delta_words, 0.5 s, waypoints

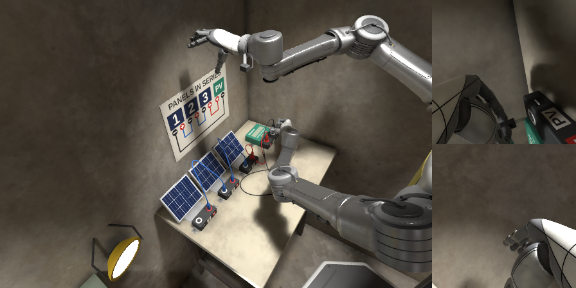R -71 321 809, -60 66 45, -61 -74 28, 104, tips 9 -10 133, 25 112 135, 7 113 135, -11 113 131. L 233 835 1049, -60 39 70, -76 0 -65, 0, tips 18 -39 122, 20 -62 123, 7 -48 67, -11 -47 60. Base. Camera 915, -7 66 75, 99 10 0

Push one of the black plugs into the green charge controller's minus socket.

R right 0t500500500i500500500r500500500 L left 2 down 10 away 1 open 1t500489496i501509496m500500500r500500499 B500500500
